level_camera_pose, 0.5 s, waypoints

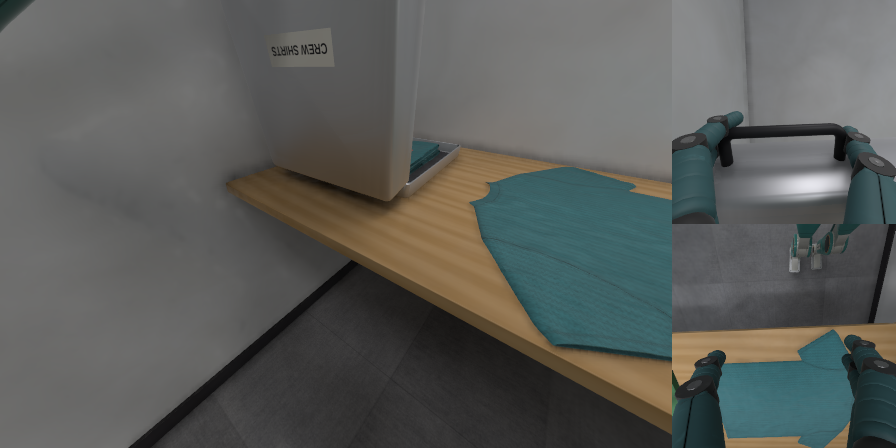R 341 -41 -17, 0 100 0, -77 0 64, 126, tips 0 -75 146, 12 74 147, -12 74 147. L -62 -232 522, 63 -30 72, 77 8 -63, 116, tips 0 73 146, 12 -53 148, -12 -69 146. Base. Head 40 33. Camera 264, 0 55 84, 100 0 0
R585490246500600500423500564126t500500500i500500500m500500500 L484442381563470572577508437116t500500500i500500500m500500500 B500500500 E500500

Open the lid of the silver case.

L482443378562468572577508437101t500474506i500502500m500540504
